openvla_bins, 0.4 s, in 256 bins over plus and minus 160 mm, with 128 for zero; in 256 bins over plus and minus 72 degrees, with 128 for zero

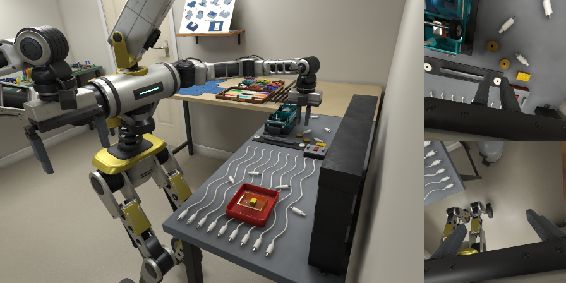R -272 25 553, 7 89 45, -63 38 -68, 110. L 345 -76 1039, 6 89 45, 85 19 -48, 19. Base. Camera 510, -7 -89 -45

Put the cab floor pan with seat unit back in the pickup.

128 128 128 128 128 128 255 143 162 73 128 128 128 44 128 128 128
